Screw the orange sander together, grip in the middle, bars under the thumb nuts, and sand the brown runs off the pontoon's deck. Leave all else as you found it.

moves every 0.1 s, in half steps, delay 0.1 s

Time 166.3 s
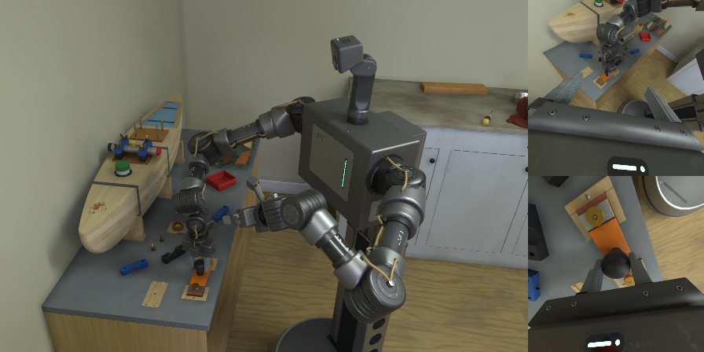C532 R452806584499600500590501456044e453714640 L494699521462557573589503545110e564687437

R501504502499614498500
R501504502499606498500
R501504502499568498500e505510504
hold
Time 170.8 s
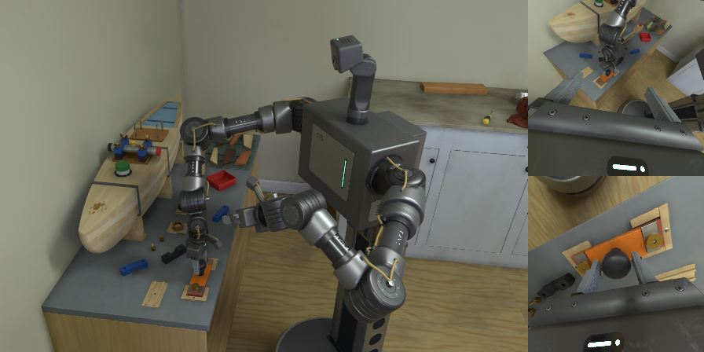C532 R452806585500600500470500405054e448694629 L493699521462557573589503545110e564687437

hold
R500500500500508500500
R501500502500546500500
R501500502501586502500
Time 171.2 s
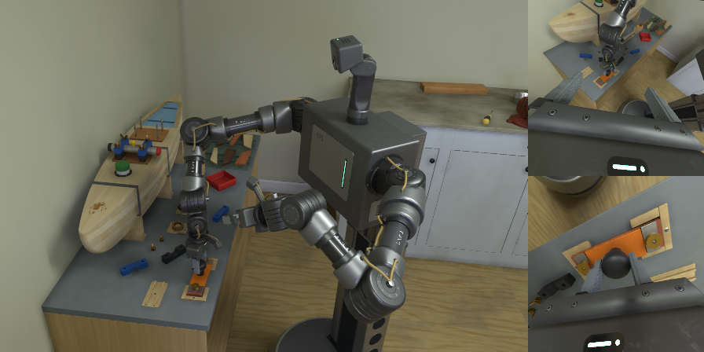C532 R452806585500600500469500405044e448694629 L493699521462557573589503545110e564687437

R501500502500608500500
R501500502500612500500
R501500502502612499500
R501500502500612500500
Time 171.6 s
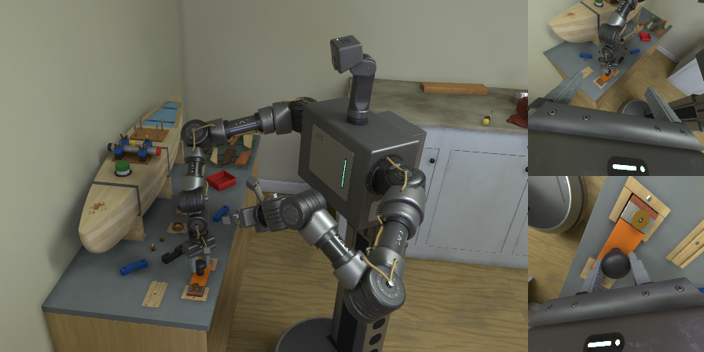C532 R452806585500600500415500448044e448699633 L493699521462557573589503545110e564687437

R501500502500612500500
R503500500502610499500
R501500502500612500500
R501500502500614500500
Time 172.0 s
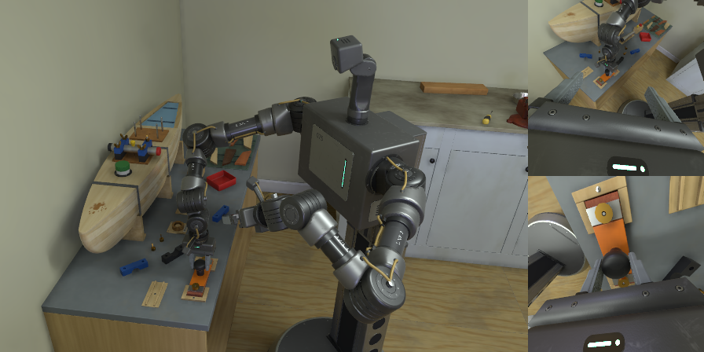C532 R452806585500600500403500525044e450704636 L493699521462557573589503545110e564687437

R501500502500612500500
R502500499500612500500
R502500499500612500500e506518505
R500500500500614500500
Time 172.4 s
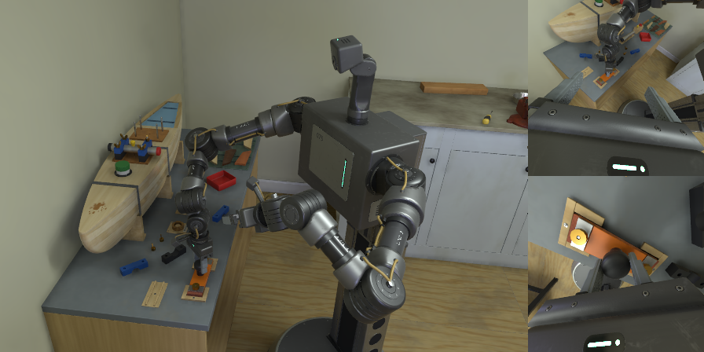C532 R452806585500600500451500587044e451709638 L493699521462557573589503545110e564687437

R500500500500612500500
R500500500500612500500
R502500499500612500500e502506503
R502500499500614500500e500500500
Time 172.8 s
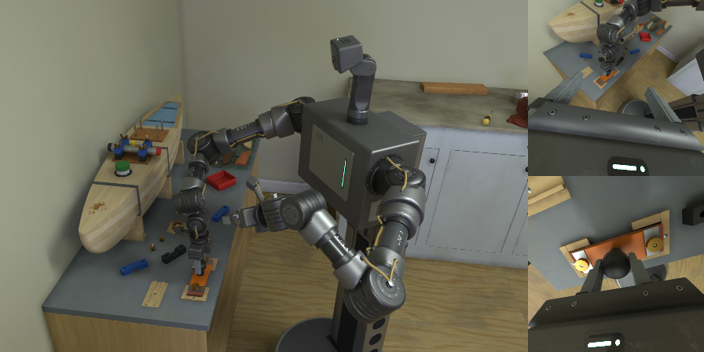C532 R452806585500600500530500595044e453713640 L493699521462557573589503545110e564687437

R500500500500614500500e500502500
R500500500500612500500e500500500
R500500500500612500500e500498500
R500500500500614500500e499496498
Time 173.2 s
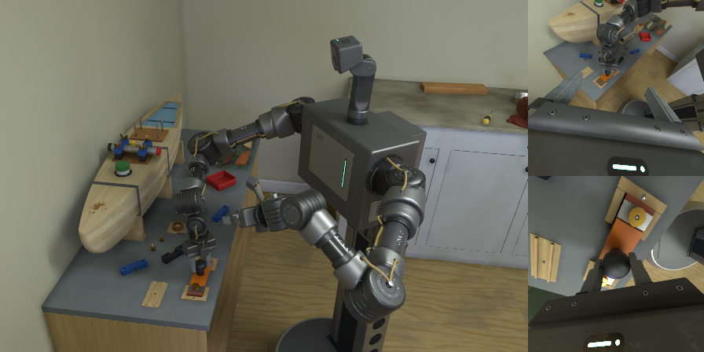C532 R452806584500600500590500544044e453714640 L493699521462557573589503545110e564687437

R500500500500612500500
R500500500500612500500e499498498
R500500500500612500500
R500500500500612500500e500498500
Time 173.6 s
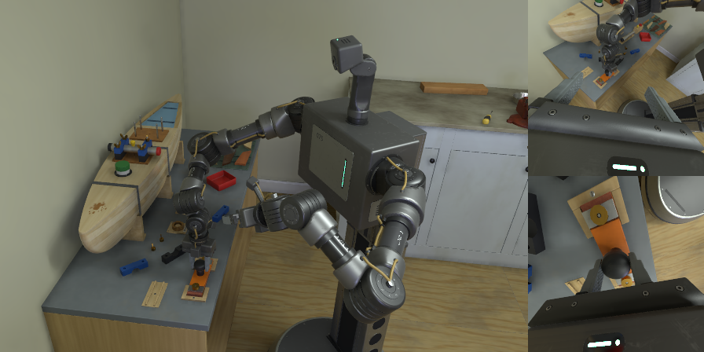C532 R452806584500600500594500465044e453714640 L493699521462557573589503545110e564687437

R500500500500614500500e498498501
R500500500500606500500
R500500500500568500500
hold
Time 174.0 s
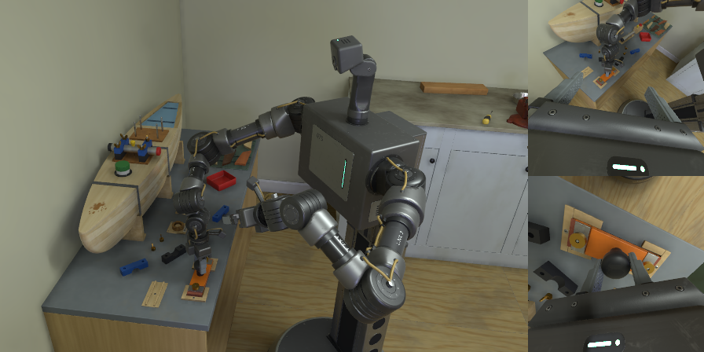C532 R452806584500600500541500409044e453714640 L493699521462557573589503545110e564688437

hold
R500500500500500500500
R500500500500500500510
hold
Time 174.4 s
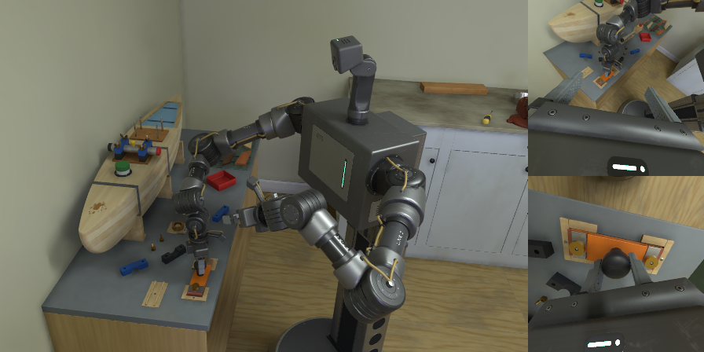C532 R452806584500600500530500405044e453715640 L493699521462557573589503545110e564687437

hold
hold
R500498500500492500500
R500498500500456500500
R500500500500414500500e492480493
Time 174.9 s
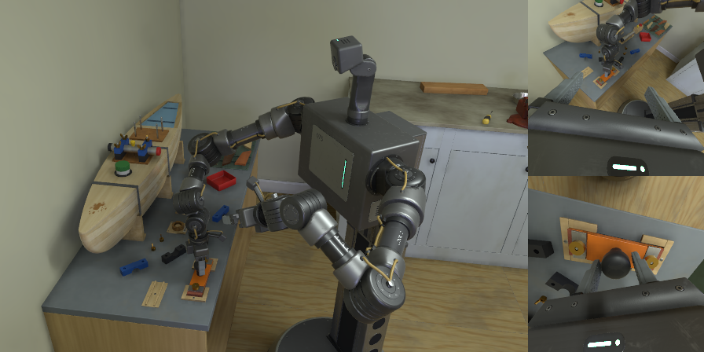C532 R452806584500600500532500405054e453715640 L493699521462557573589503545110e564688437

R500500500500392500500
R502500499500390500500
R502500499500388500500
R502498499500388500500e490472490
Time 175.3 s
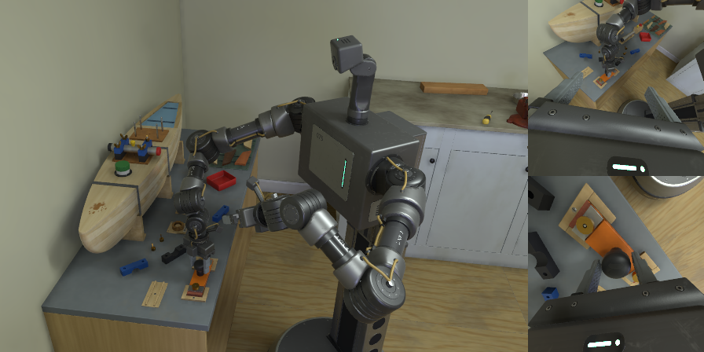C532 R452806584500600500585500447054e452711639 L493699521462557573589503545110e564687437

R502498499500388500500
R501500502500388500500
R501500502500388500500
R500500500500386500500
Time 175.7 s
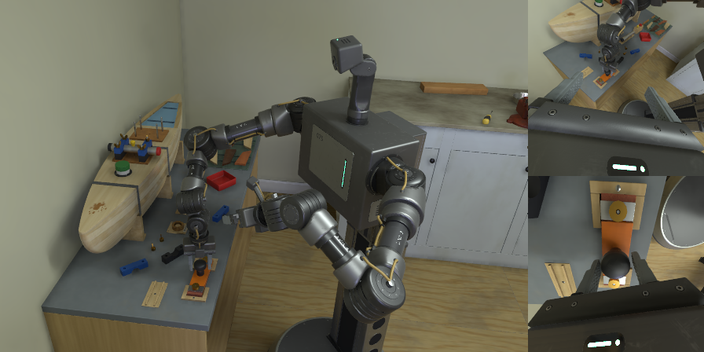C532 R452806584500600500597500525054e450706636 L493699521462557573589503545110e564687437

R501500502500386500500e493474488
R501500502500388500500
R501498502500388500500
R500500500500388500500e494472482
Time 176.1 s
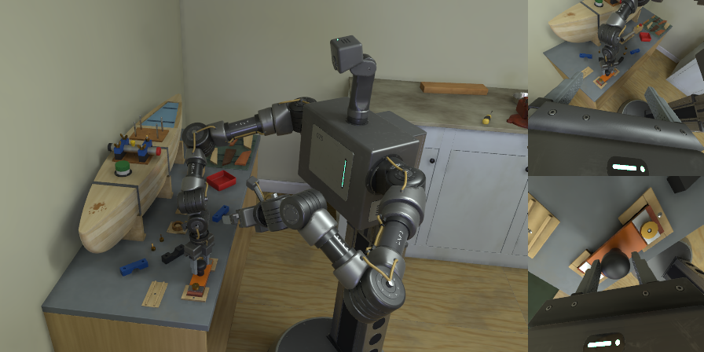C532 R452806585500600500548500588054e449701634 L493699521462557573589503545110e564687437

R500500500500388500500
R500500500500388500500
R500498500499388498500e499492498
R498498501500388500500e501504504
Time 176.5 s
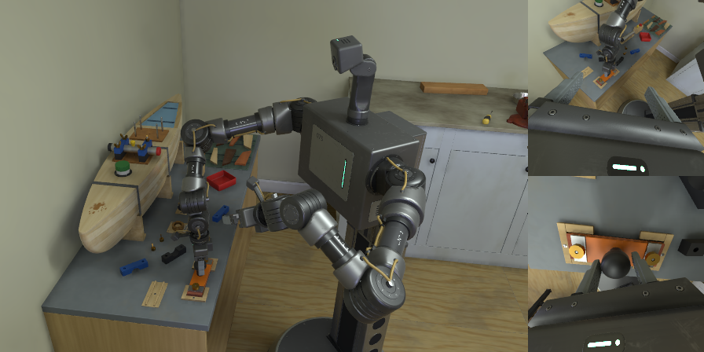C532 R453807585500600500469500595054e448696630 L493699521462557573589503545110e564687437

R500500503500388500500
R500500500500388500500e500498500
R500500500500388500500
R498500501500388500500e500506507
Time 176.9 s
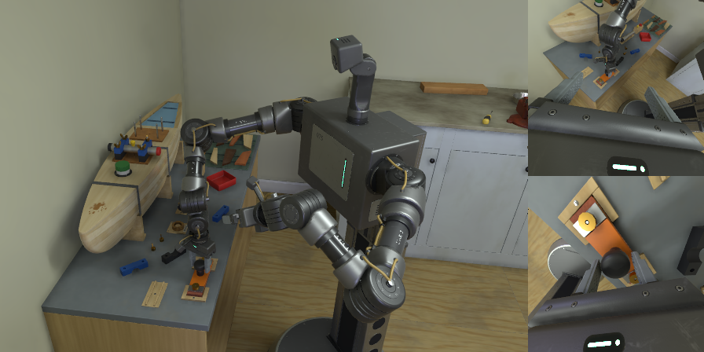C532 R452806585500600500410500543054e448696630 L493699521462557573589503545110e564687437

R499498498500388500500
R500500503500388500500e500502503
R500500500499388498500e500498500
R500502500499388498500e501504504
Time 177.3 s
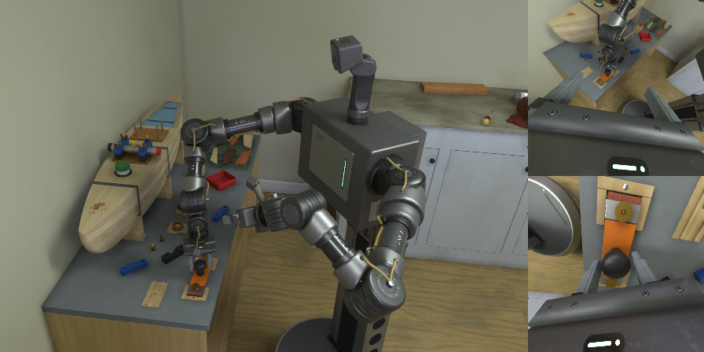C532 R452806585500600500406500465054e448696630 L493699521462557573589503545110e564687437

R499500498500386500500
R500500500500394500500
R500498500500432500500
hold
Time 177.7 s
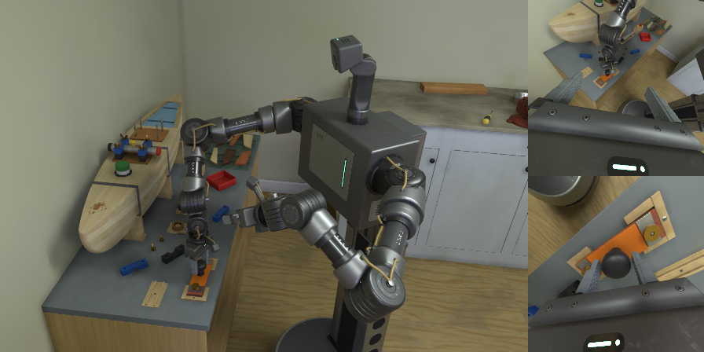C532 R452806585500600500459500409054e448694629 L493699521462557573589503545110e564687437

hold
R500500500500500500480
hold
hold
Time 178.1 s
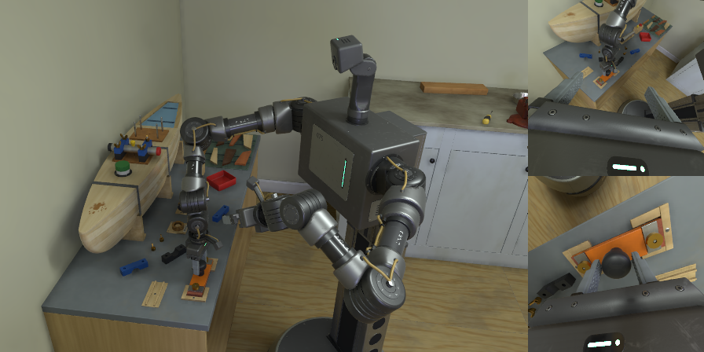C532 R452806585500600500470500405053e448694628 L493699521462557573589503545110e564687437

hold
R500500500500508500500
R500500500500546500500
R501500502500586500500
